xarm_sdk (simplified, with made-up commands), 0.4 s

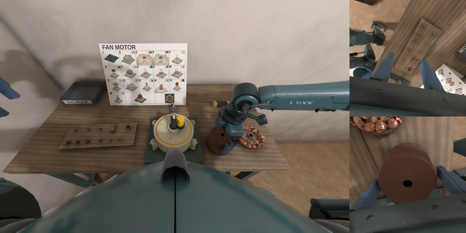R 364 -188 59, 0 1 -100, -100 -1 0, 110. L 311 389 296, 1 1 -100, 94 34 1, 51. Base. Head 0 50. Camera 106 0 490, 64 0 -77, 0 -100 0
right.set_servo_cartesian([363.6, -187.6, 59.1, -179.8, 0.5, -89.4])
right.set_gripper_position(850)
left.set_servo_cartesian([311.1, 389.0, 295.6, 179.6, -0.2, 109.7])
left.set_gripper_position(395)
base.move(0.0, 0.0, 0.0)
head.move(0.1, 50.0)

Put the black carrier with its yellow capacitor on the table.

right.set_servo_cartesian([366.8, -163.8, 119.2, -179.7, 0.6, -88.9])
right.set_gripper_position(541)
left.set_servo_cartesian([310.9, 388.9, 295.6, 179.6, -0.2, 109.7])
